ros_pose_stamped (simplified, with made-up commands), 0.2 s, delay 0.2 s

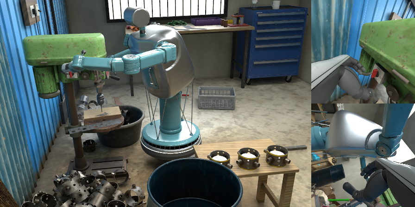R 256 -334 269, 46 73 -50, -30 66 69, 50, tips 15 14 124, 21 79 125, 4 79 126. L 672 -40 408, -48 -66 -58, -80 60 -3, 56, tips 15 -12 124, 21 -83 125, 5 -82 125. Base. Camera 1139 1700 897, -47 -79 -38, -85 52 -4
right_pose: {position: {x: 0.2563, y: -0.3344, z: 0.2685}, orientation: {x: -0.036, y: 0.866, z: 0.408, w: 0.285}}
right_gripper: {position: 0.0497}
right_thumb: {thumb_x: 0.0153, thumb_y: 0.0144, thumb_z: 0.1241}
right_index: {index_x: 0.0213, index_y: 0.0787, index_z: 0.1253}
right_middle: {middle_x: 0.0040, middle_y: 0.0793, middle_z: 0.1255}
left_pose: {position: {x: 0.6716, y: -0.0399, z: 0.4084}, orientation: {x: 0.389, y: -0.798, z: 0.216, w: 0.406}}
left_gripper: {position: 0.0556}
left_thumb: {thumb_x: 0.0147, thumb_y: -0.0116, thumb_z: 0.1240}
left_index: {index_x: 0.0214, index_y: -0.0826, index_z: 0.1254}
left_middle: {middle_x: 0.0045, middle_y: -0.0819, middle_z: 0.1252}
base: {forward: 0.0000, left: 0.0000, turn_left: 0.000}

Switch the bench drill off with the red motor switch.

right_pose: {position: {x: 0.2565, y: -0.3344, z: 0.2685}, orientation: {x: -0.036, y: 0.867, z: 0.408, w: 0.285}}
right_gripper: {position: 0.0498}
right_thumb: {thumb_x: 0.0155, thumb_y: 0.0144, thumb_z: 0.1241}
right_index: {index_x: 0.0217, index_y: 0.0792, index_z: 0.1257}
right_middle: {middle_x: 0.0040, middle_y: 0.0793, middle_z: 0.1256}
left_pose: {position: {x: 0.6504, y: 0.0267, z: 0.4091}, orientation: {x: 0.388, y: -0.798, z: 0.215, w: 0.407}}
left_gripper: {position: 0.0555}
left_thumb: {thumb_x: 0.0148, thumb_y: -0.0110, thumb_z: 0.1240}
left_index: {index_x: 0.0213, index_y: -0.0825, index_z: 0.1252}
left_middle: {middle_x: 0.0046, middle_y: -0.0820, middle_z: 0.1252}
